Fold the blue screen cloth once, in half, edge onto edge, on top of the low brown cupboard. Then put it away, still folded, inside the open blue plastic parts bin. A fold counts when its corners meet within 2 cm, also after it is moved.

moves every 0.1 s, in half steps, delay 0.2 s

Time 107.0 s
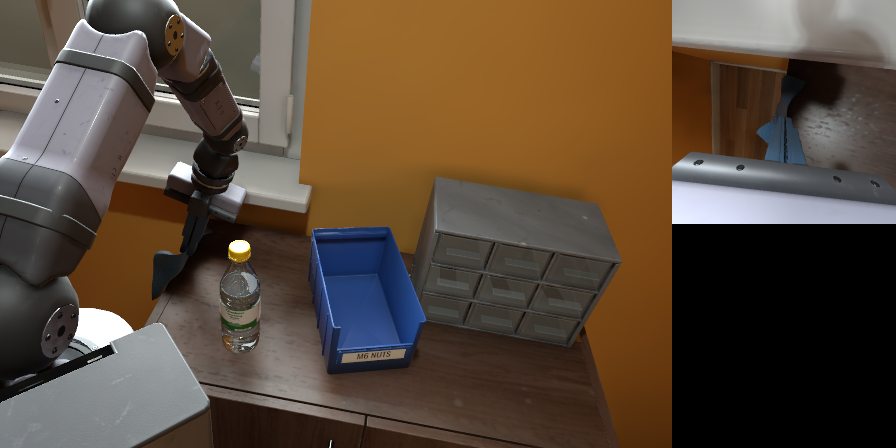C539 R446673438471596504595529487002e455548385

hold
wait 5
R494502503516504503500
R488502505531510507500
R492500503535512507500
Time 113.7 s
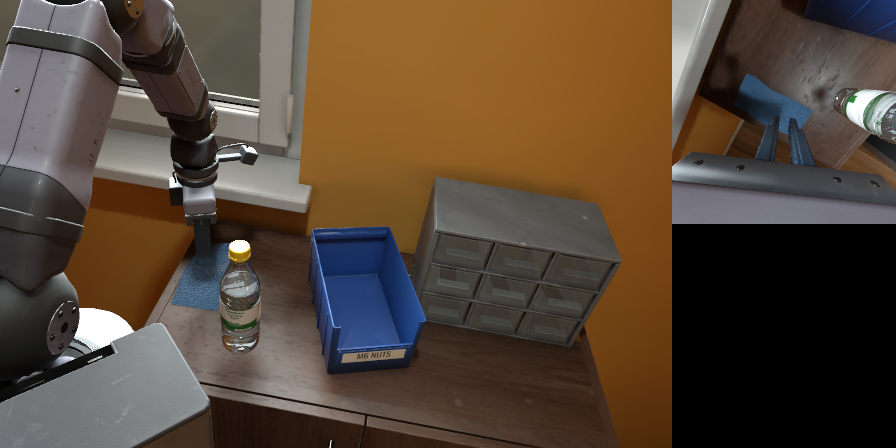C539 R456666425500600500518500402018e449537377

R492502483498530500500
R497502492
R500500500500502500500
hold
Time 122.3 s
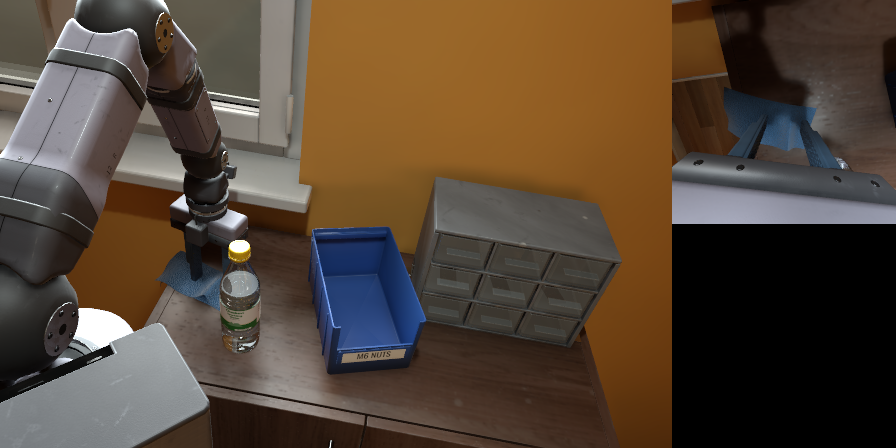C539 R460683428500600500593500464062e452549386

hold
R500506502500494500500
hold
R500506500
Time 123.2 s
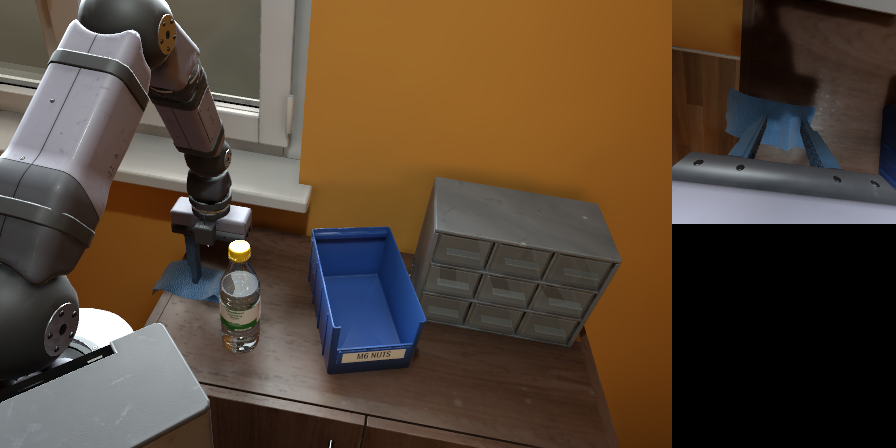C539 R461682428500600500599500486062e453548386

R462468505496500482500
R449476509495500472500
R445488511495500468500
R448498507495500468500
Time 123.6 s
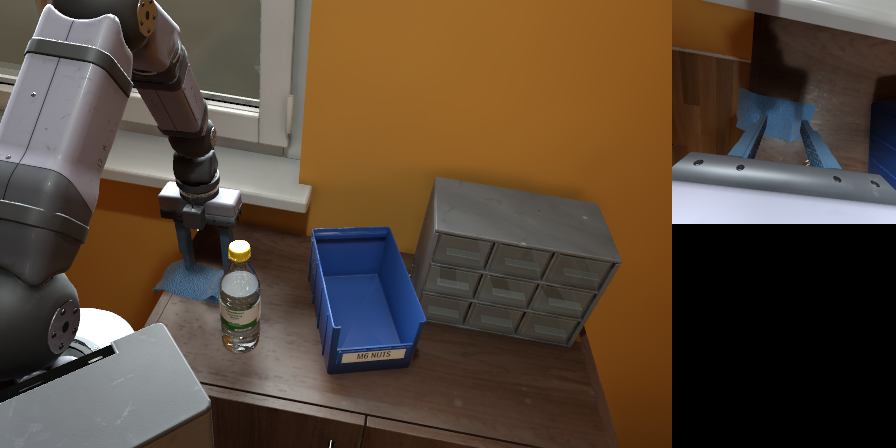C539 R458675428505600499599495486062e447543383

R450504507495500468500
R452506506495502468500
R454510506495502466500
R460514504493500467500
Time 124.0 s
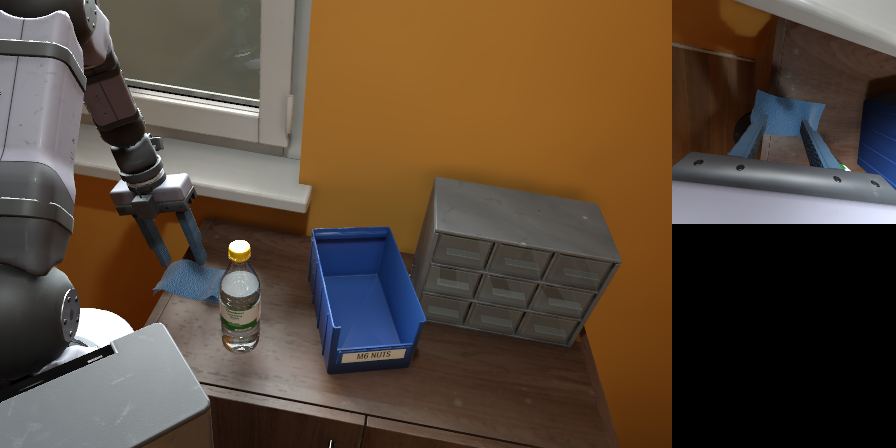C539 R446673430531595496594469488062e432547385

R470522503495500468500
R478528502495500468500
R484530501495500468500
R486532501495500468500
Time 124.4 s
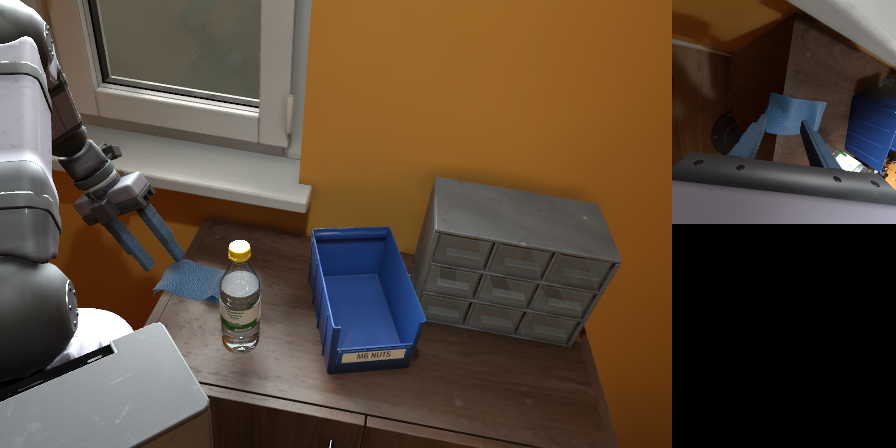C539 R438675431552585493585448489062e417559390

R496532500495500468500
R506530497495500468500
R518524496495498472500
R526518496496498476500
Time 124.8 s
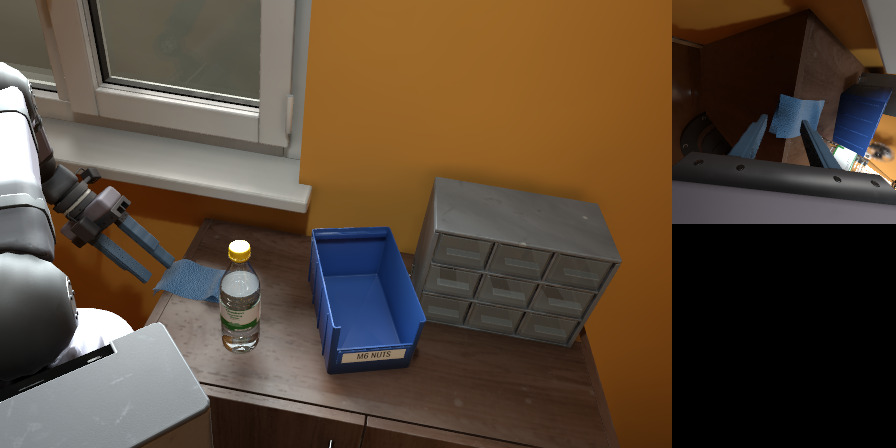C539 R435682432573568489567426491062e407580392

R528510495498500482500
R526506496499500486500
R516502499
hold
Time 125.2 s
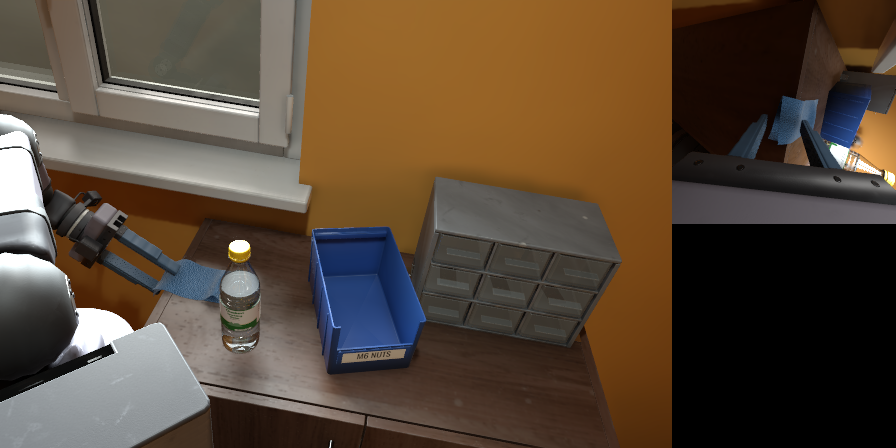C539 R439686431584553488552415493062e405595393

hold
hold
R503492506
R507484513
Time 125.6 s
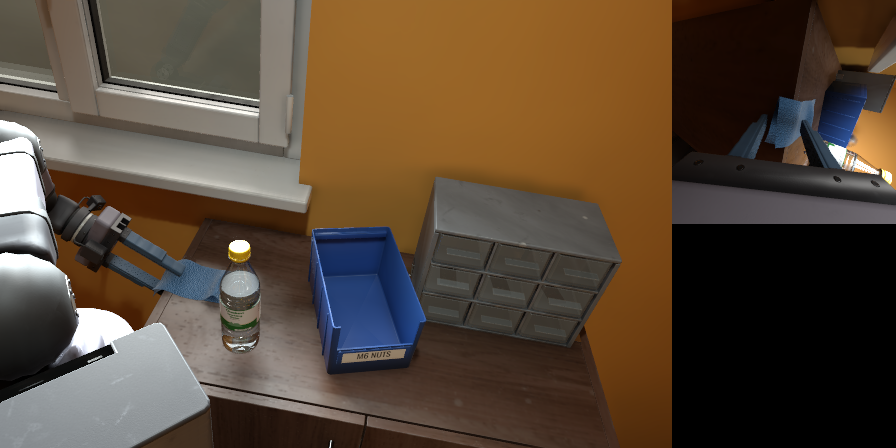C539 R441686431586550488550413493062e406597393

R507476511500500498500
R505472508
R502472502500500498500
R502472500500500496500
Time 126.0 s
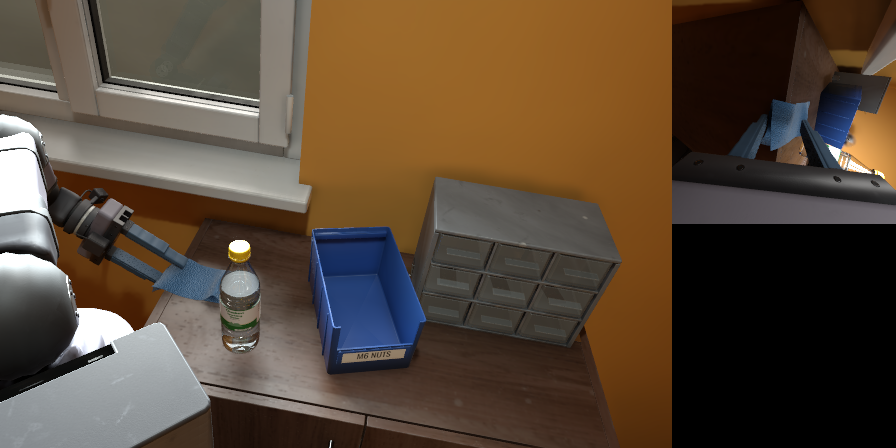C539 R442682433586549488549413493062e407595393

R502472500
R500476500500500496500
R500486500
hold
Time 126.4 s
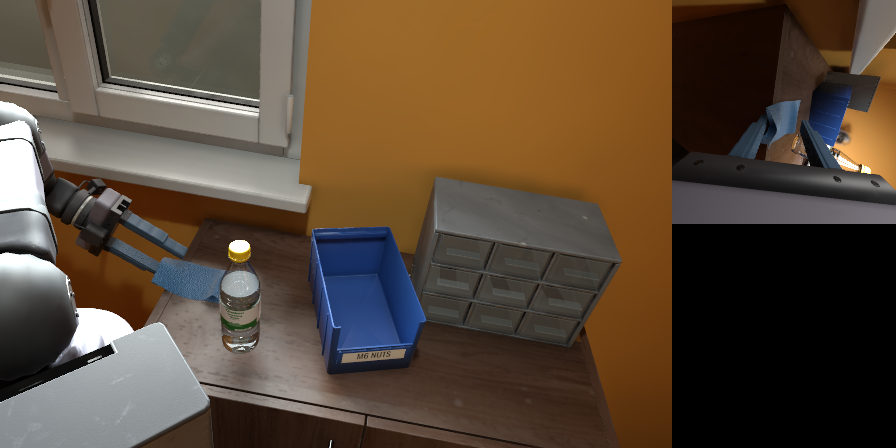C539 R443677433587548488548412494062e407590393

hold
hold
R500500500500500500497
R500500500500500500497
R500500500500500500497
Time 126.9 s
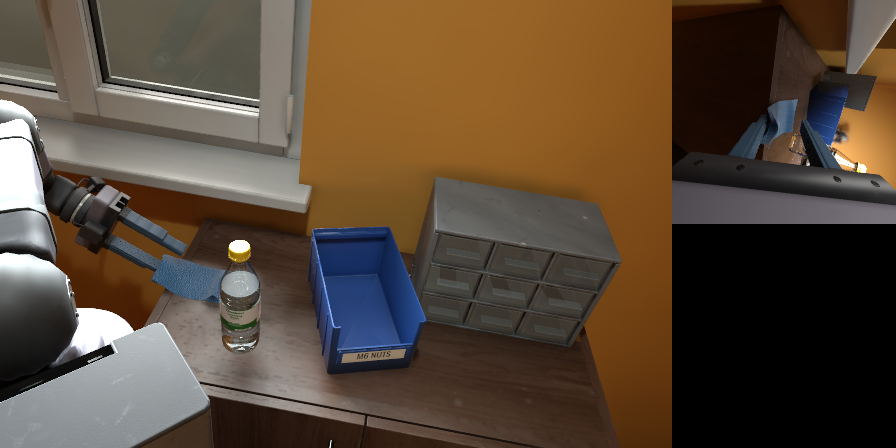C539 R443675433588547488546412494062e406589393

hold
R500500500500500500497
hold
R500500500500500500497
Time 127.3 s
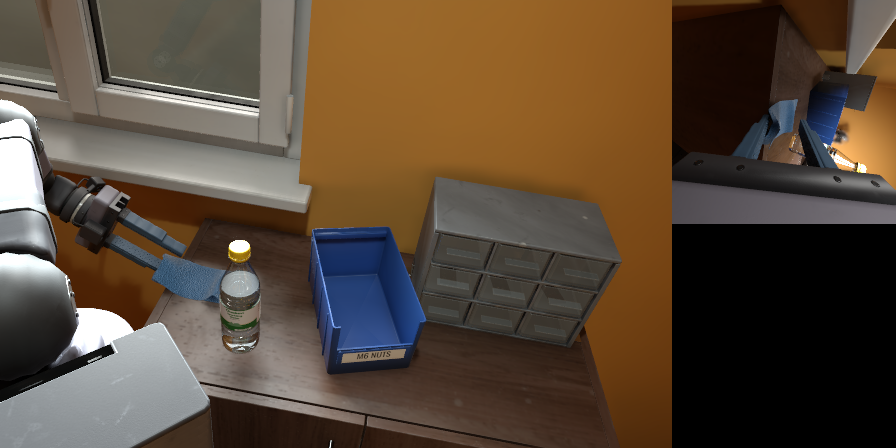C539 R443675433588547488546412494053e406589393

hold
R500500500500500500497
hold
R500500500500500500497
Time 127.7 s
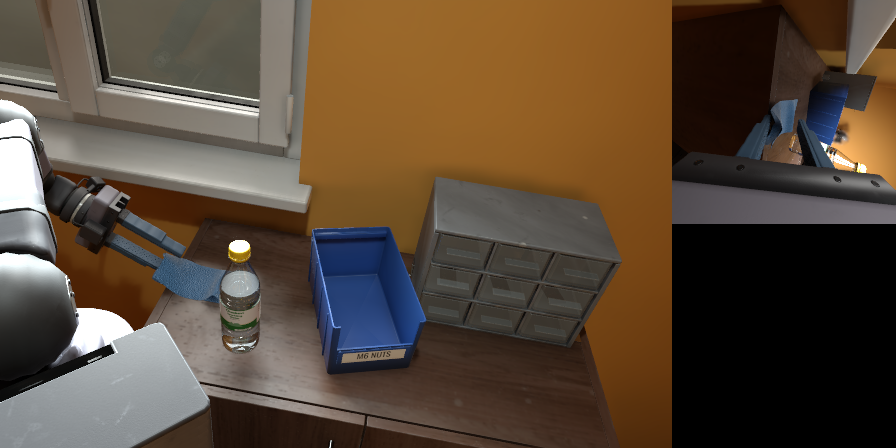C539 R443675433588547488546412494047e406589393

hold
R500500500500500500497
hold
R500500500500500500497
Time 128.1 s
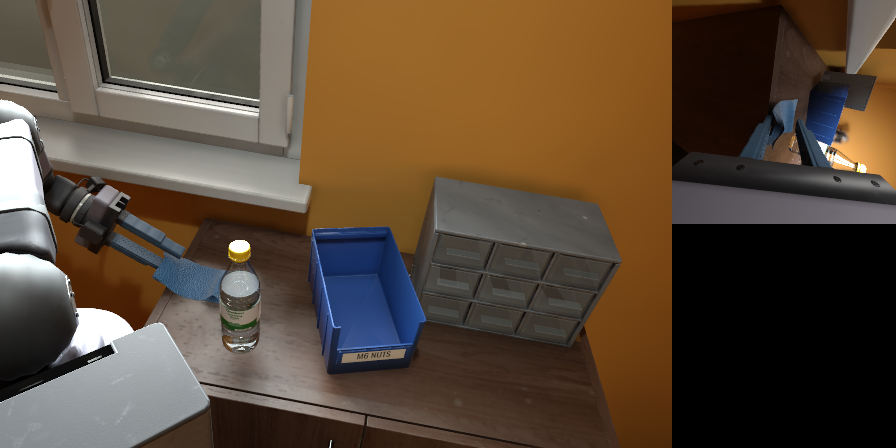C539 R443675433588547488546412494041e406589393

hold
R500500500500500500497
hold
R500500500500500500497
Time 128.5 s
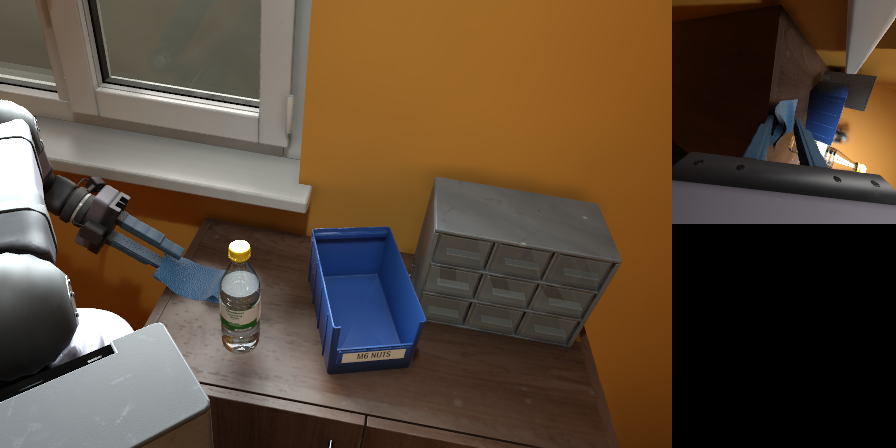C539 R443675433588547488546412494035e406589393

hold
R500500500500500500497
hold
R500500500500500500497
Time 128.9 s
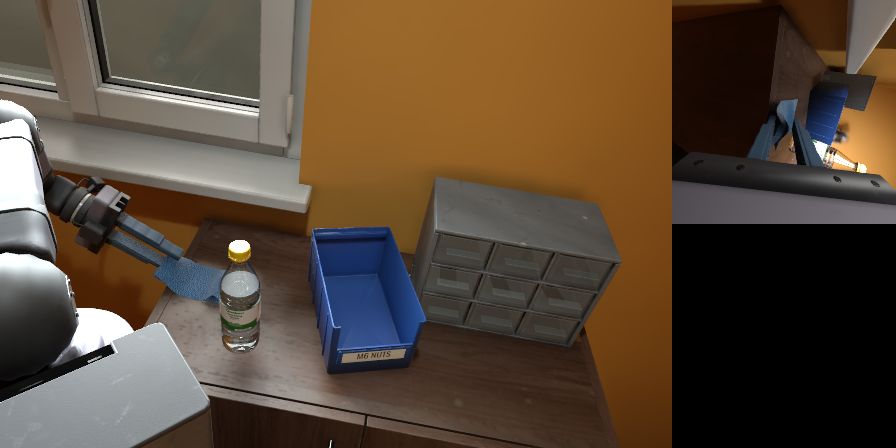C539 R443675433588547488546412494029e406589393

hold
R500500500500500500497
hold
R500500500500500500497
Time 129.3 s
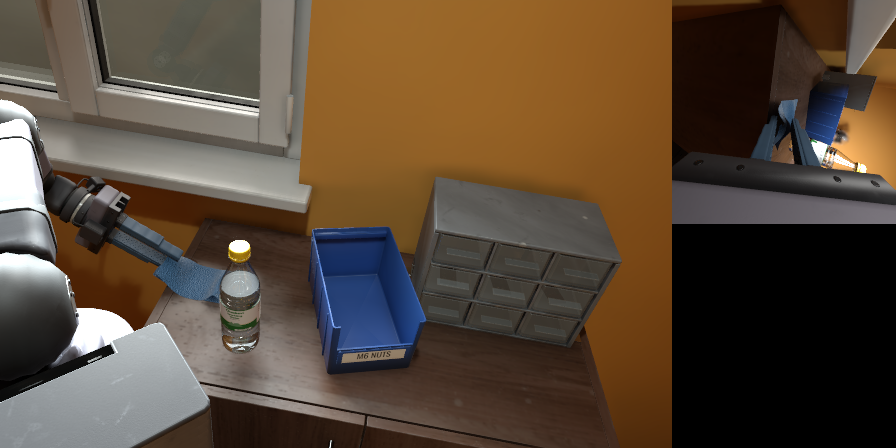C539 R443675433588547488546412494023e406589393

hold
R500500500500500500497
hold
R500500500500500500497
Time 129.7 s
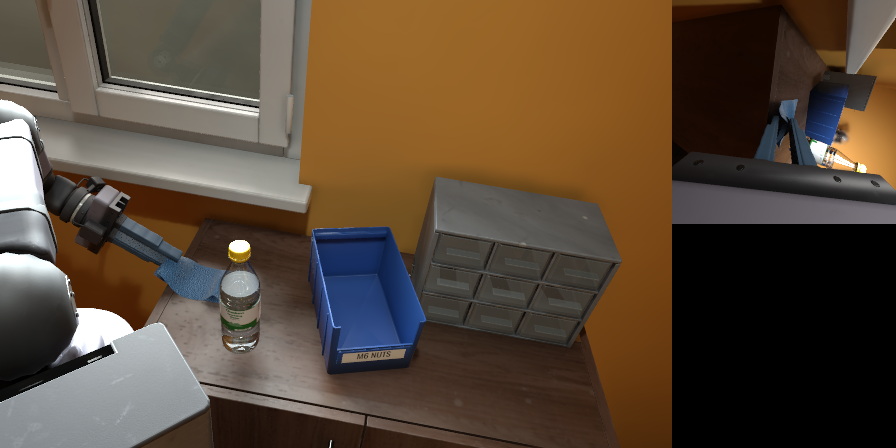C539 R443675433588547488546412494020e406589393

hold
R500500500500500500497
hold
R500500500500500500497
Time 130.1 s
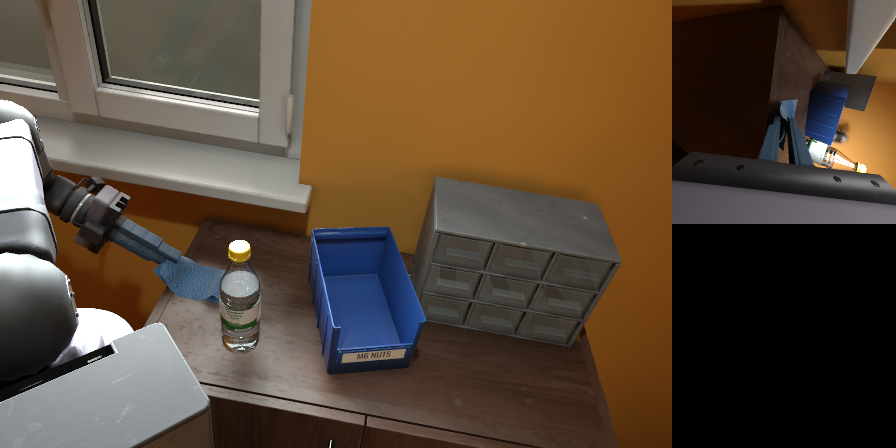C539 R443675433588547488546412494014e406589393

hold
R500500500500500500497
hold
hold
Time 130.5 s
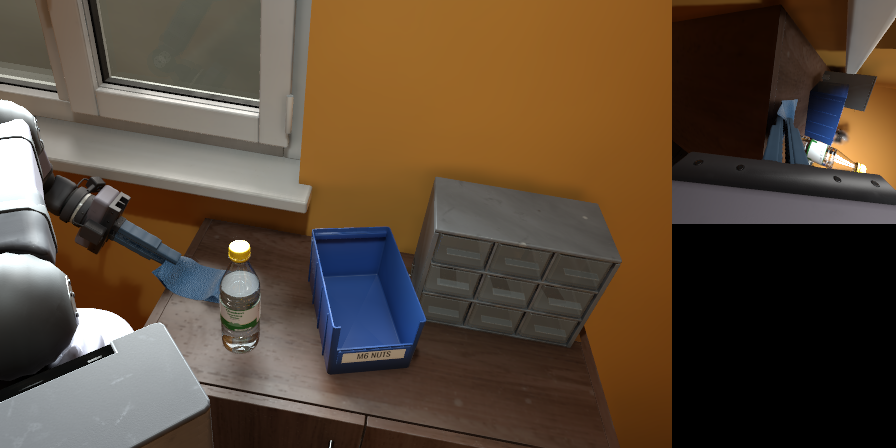C539 R443675433588547488546412494002e406589393

hold
hold
R500500500500500500506
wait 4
R506486499501500512500
R512472499502500524500
R518460498505500534500
R520454496505502538500
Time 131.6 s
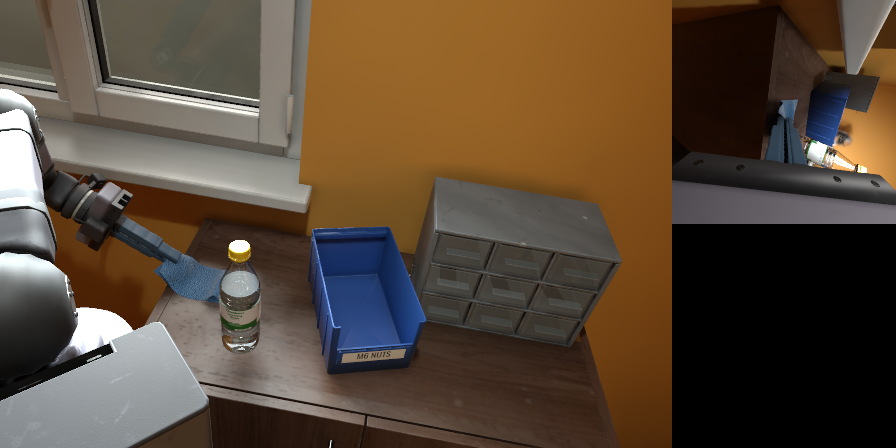C539 R443674433586549488549413494002e407586393

R522450498506502540500
R526448498506500540500
R528446497506500540500
R530446497506500540500
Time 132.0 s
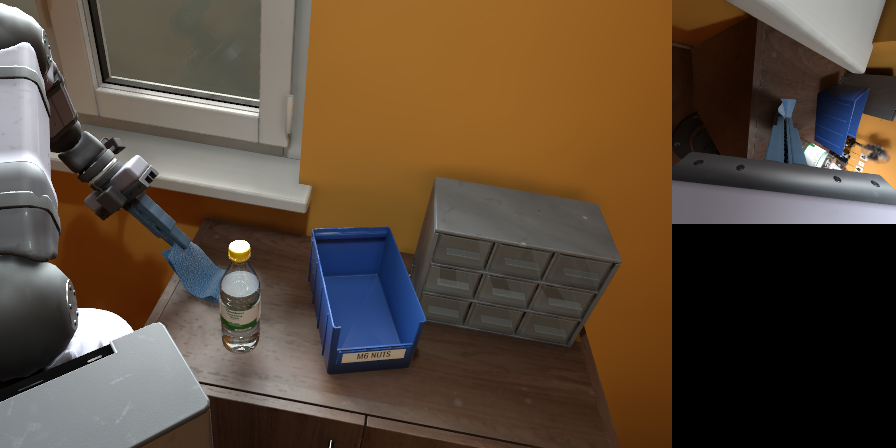C539 R448663433567574491573433490002e417560390

R534444497508502539500
R536438499507504537500
R538428499507508537500
R542422496507514535500
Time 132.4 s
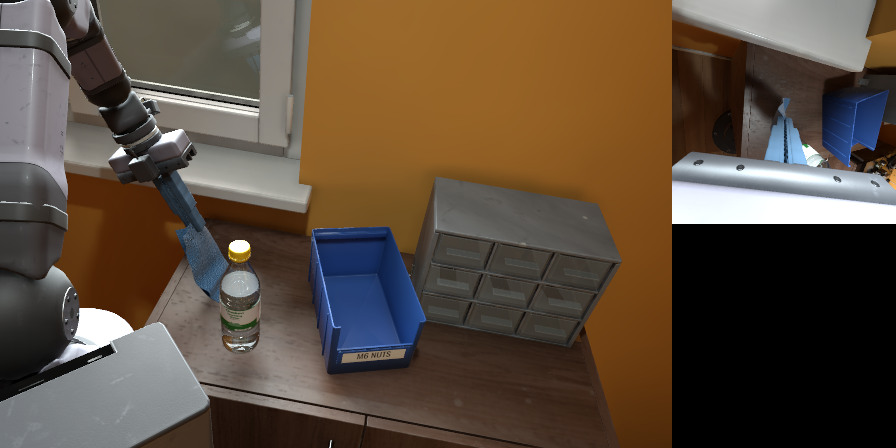C539 R454653432545589494588455488002e432540379

R546414498507520532500
R550410499507524530500
R554414499508528523500
R558422497506534518500
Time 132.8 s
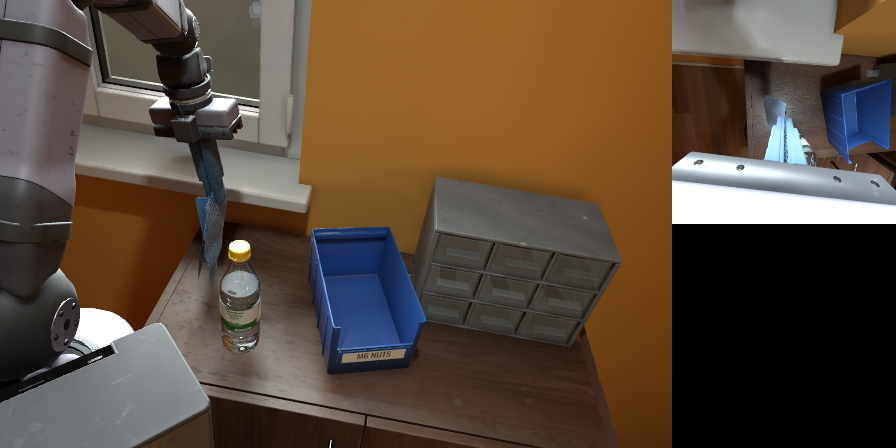C539 R464634432516599497595484474002e444530368

R560432497503538512500
R562442498503540506500
R566450498502540504500
R568454496500540504500
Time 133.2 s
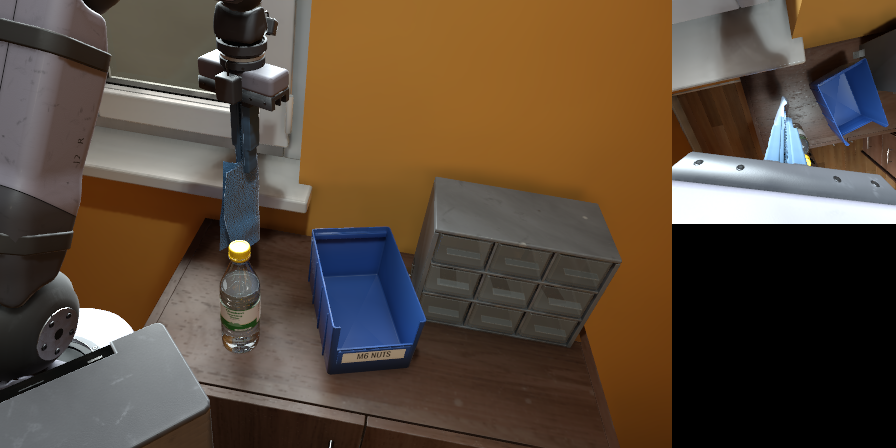C539 R477617431503600499586497449002e452527362

R572464495500538502500
R578478495502538502500
R581490491502540502500
R585496490502540500500
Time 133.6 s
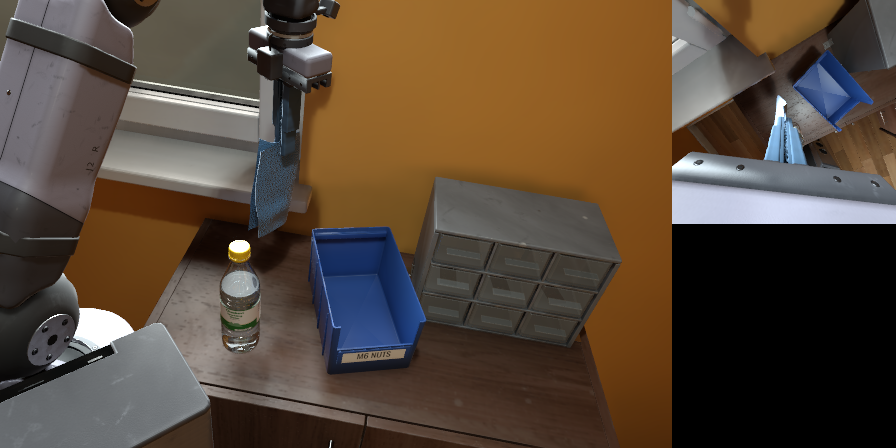C539 R492608431500600500567500426002e458529363

R587500490502540500500
R587502490502540500500
R581502489502536500500
R571500490502532500500
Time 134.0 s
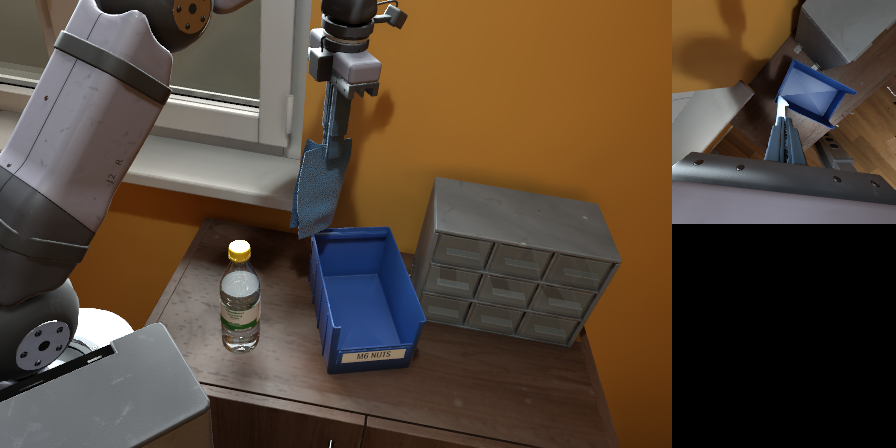C539 R511607429499600502542502409002e467534365

R554500493502524500500
R536502497500516500500
R518500498500510498500
R506500499
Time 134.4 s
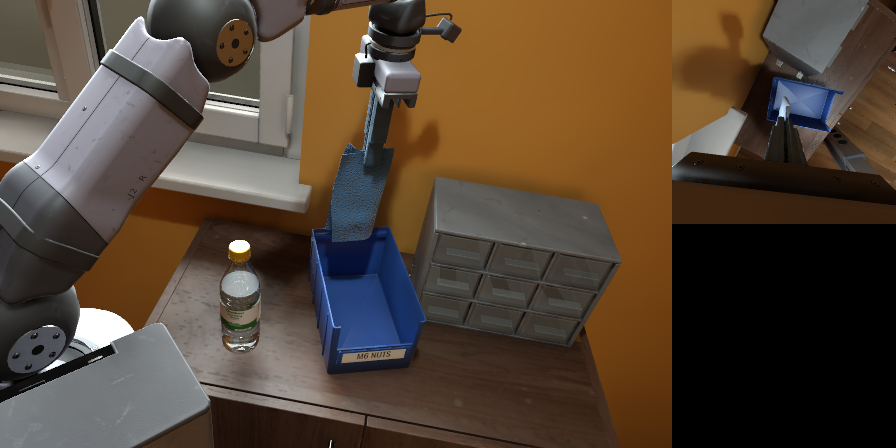C539 R524607427499600503523503403002e476540367

hold
hold
hold
hold
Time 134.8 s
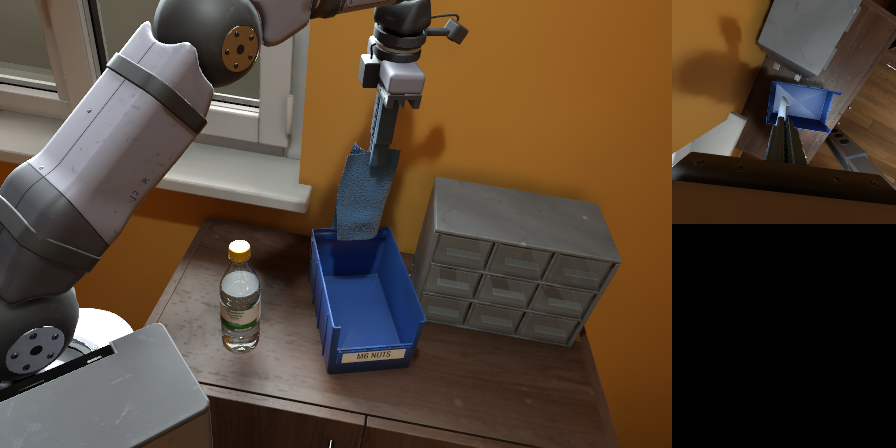C539 R526607427500600503518503402002e477542368

hold
hold
hold
hold
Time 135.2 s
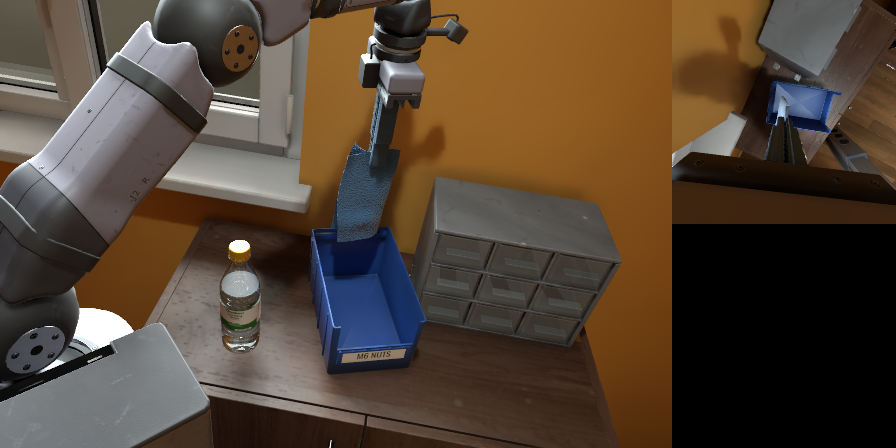C539 R526607427500600503518503402002e477542368

hold
hold
hold
hold
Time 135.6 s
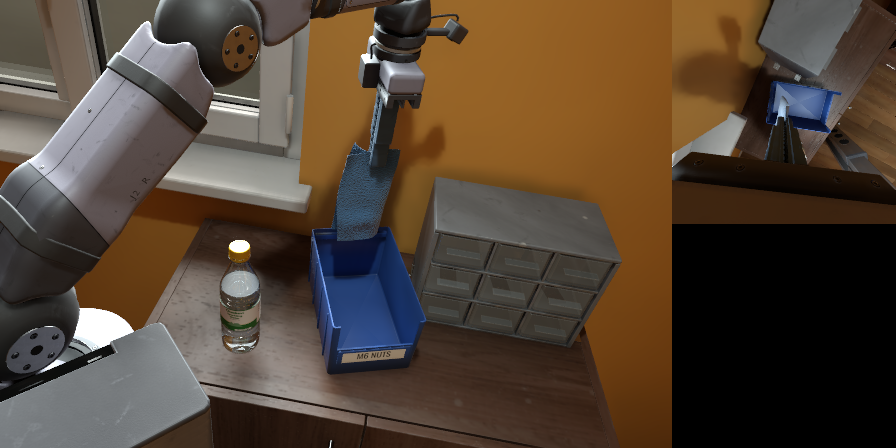C539 R526607427500600503518503402002e477542368

R500518504
R499538506
R499554510
R499560514
R498564518502500502500
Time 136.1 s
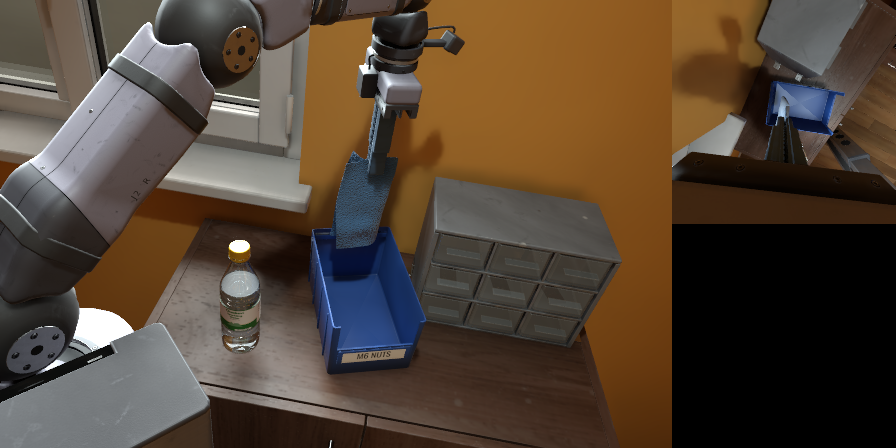C539 R526613428500600503518503402002e477542368

R498564520
R498562520504500500500
R496560518
R497552512504500500500
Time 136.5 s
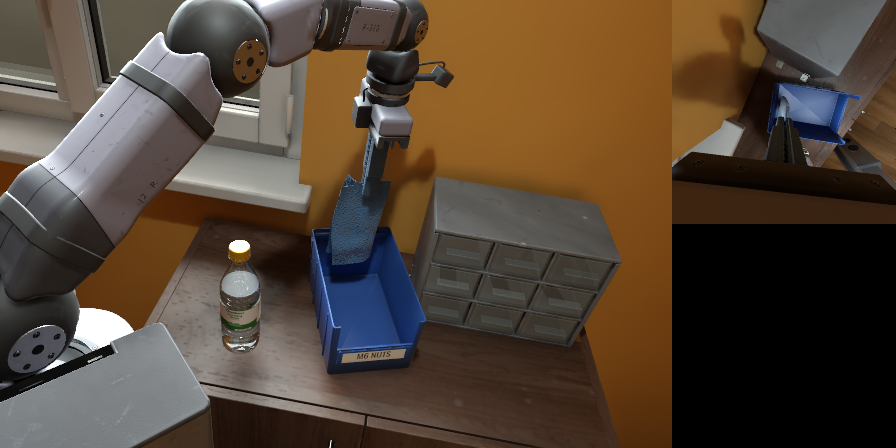C539 R526625432499600503518504402002e478545371

R501546506506500501500
R502540498508500501500
R503538490508500501500
R504534482508500501500
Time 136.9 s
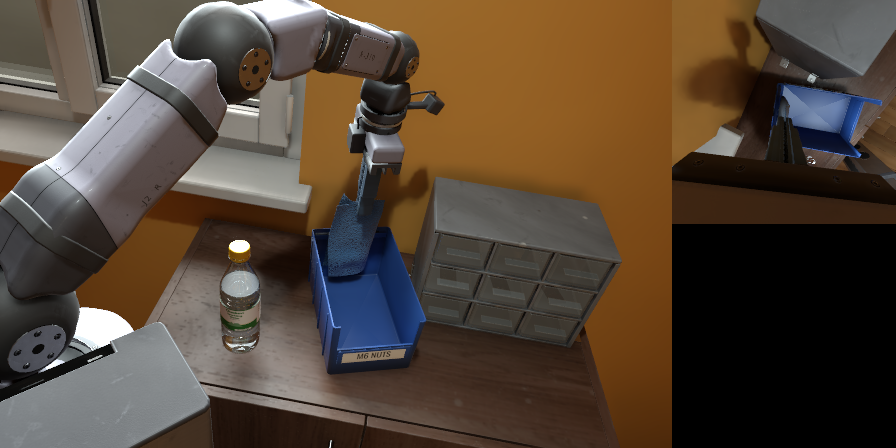C539 R525638434498600507519508402002e479548372

R506532473510500501500
R507530467510500501500
R505530463510500501500
R507530463510500501500
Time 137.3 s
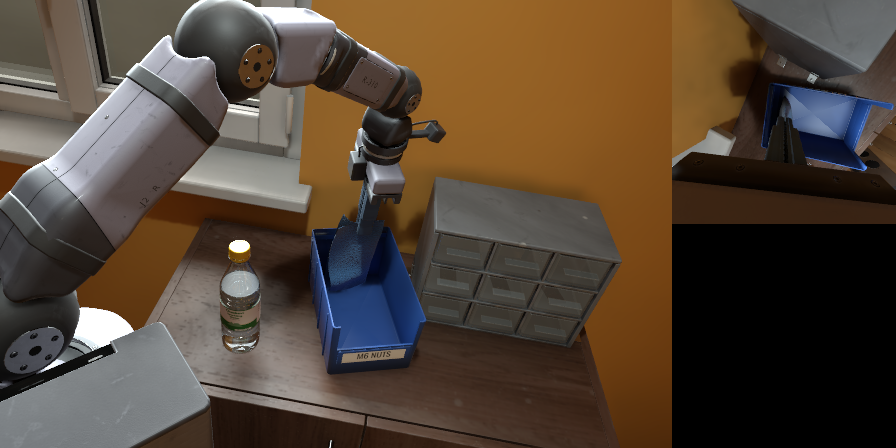C539 R526646430497599514519515403002e481546369

R507532463510500501500
R507532463510500501500
R507532463510500503500
R507530463512500503500
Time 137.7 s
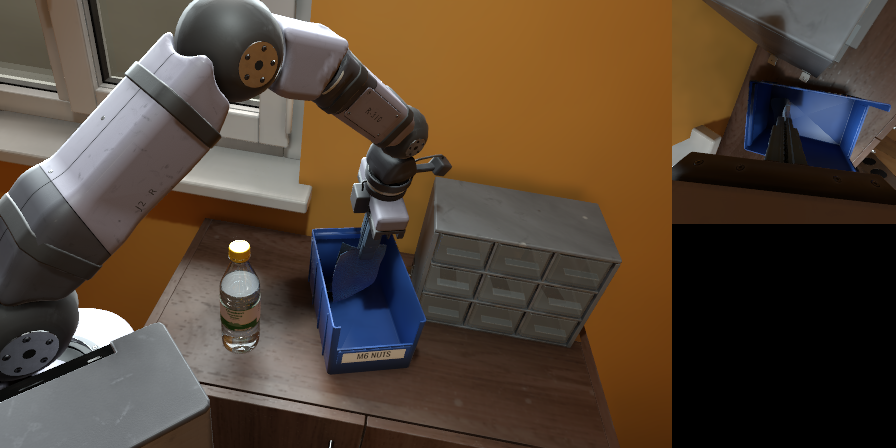C539 R528653422496597522518522404002e482543364

R507532463512500503500
R507532465512500501500
R507534465512500501500
R507534465512500503500
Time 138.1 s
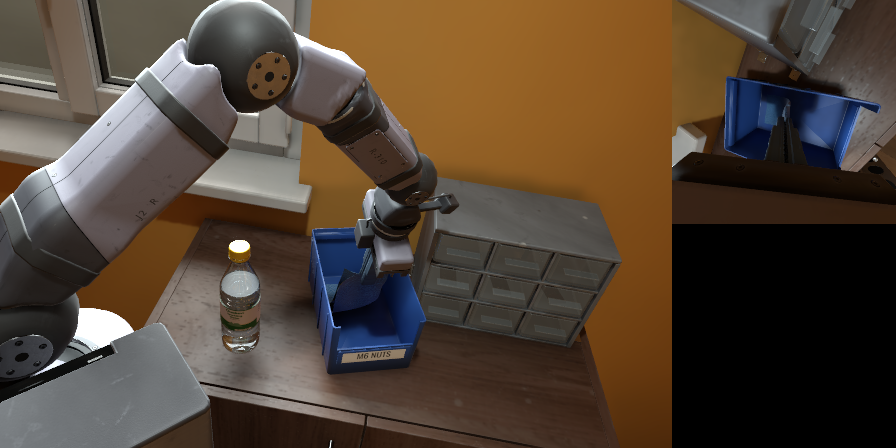C539 R529659414494595531518532407002e486542359

R507534467512500503500
R505532469512500501500
R503530470510500501500
R505528471508500501500
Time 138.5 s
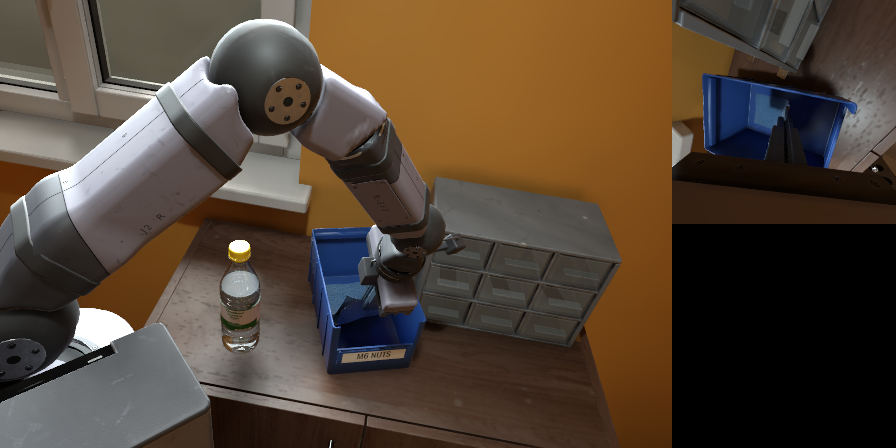C539 R531667407492591540517541410002e491545354

R506530473508500501500
R504528478506500501500
R502524480504500502500
R503520484504500500500
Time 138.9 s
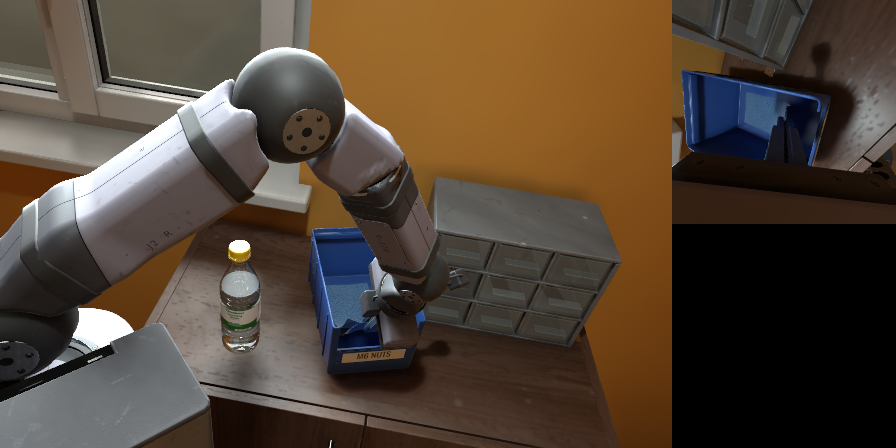C539 R532672401492589546517546413002e496548350

R503518484504500500500
hold
hold
R500502500
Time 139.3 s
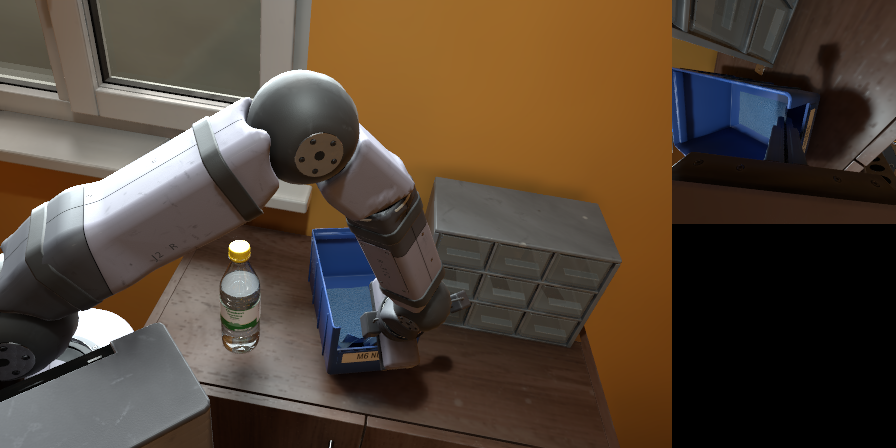C539 R532677397491587549516550415002e500552348

hold
hold
R500500500502500500510
hold
hold
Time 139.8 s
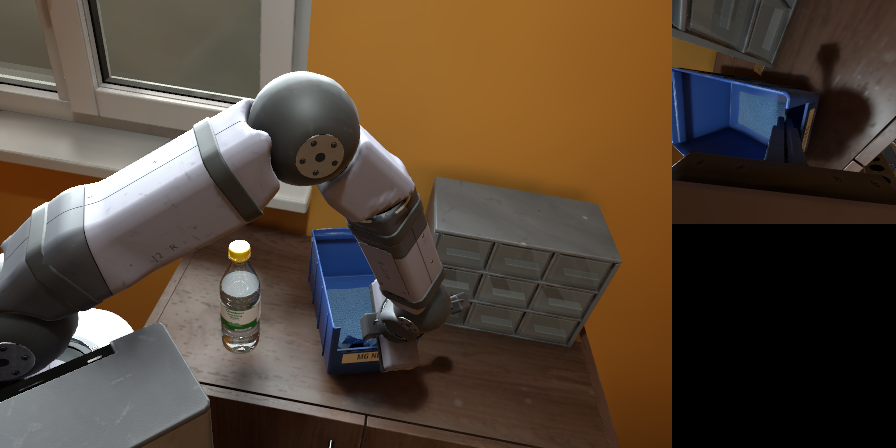C539 R532678397491587549516550415005e500552348

hold
R500498500
R501488494
R503478488
R503474486
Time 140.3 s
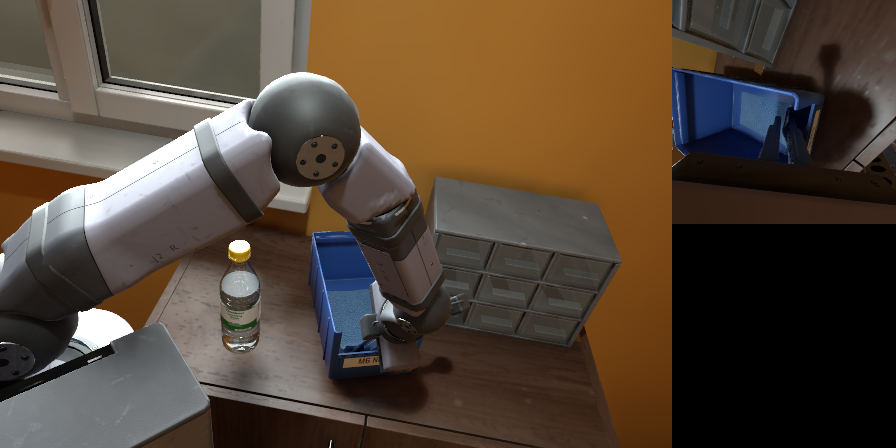C539 R532677397491587549516550415012e500552347

R503472486498500500500
R503470486494500501500
R503464486490500499500
R503454488484500497500
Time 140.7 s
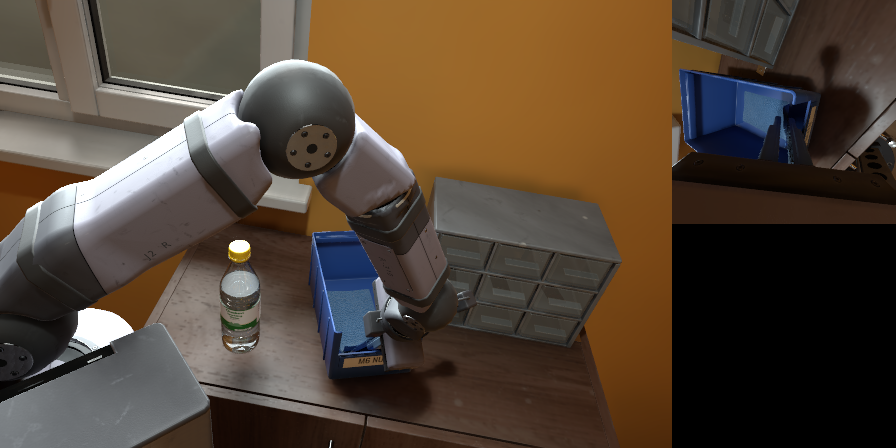C539 R533672394491587549516550415012e498548345

R503444492476500496500
R500434504468498497500
R502426518463500495500
R505424532465500493500
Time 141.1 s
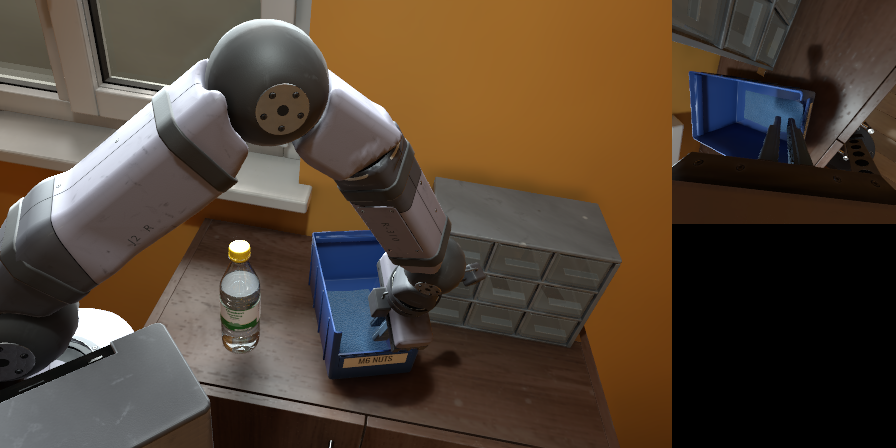C539 R534662391493592538517539409012e491540346

R508426539469500495500
R508430545474502496500
R508438545478502496500
R505456536484500497500
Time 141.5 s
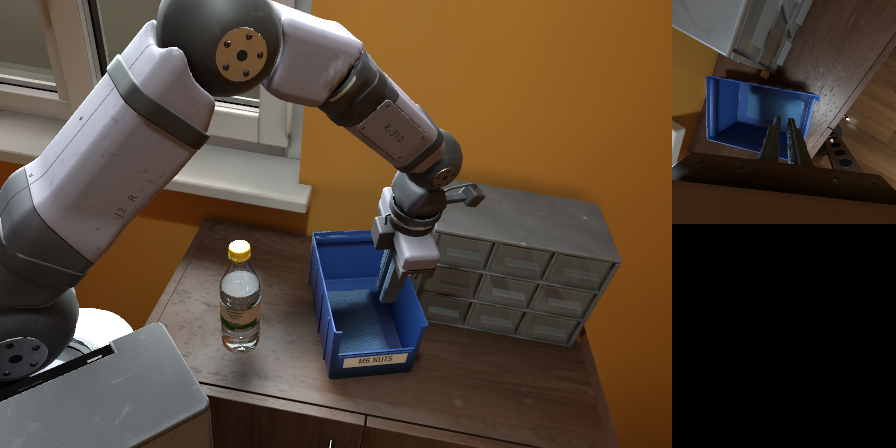C539 R535646397498599514519514403012e482536353

R502472524490500499500
R503486512
hold
R500500500
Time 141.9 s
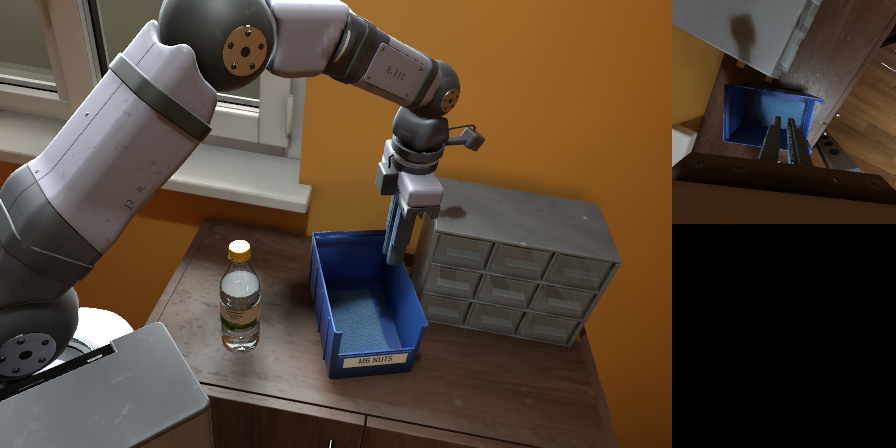C539 R536635405500600500519500402012e481538359

hold
R500500500500500500540
R500500500500500500540
R500500500500500500540
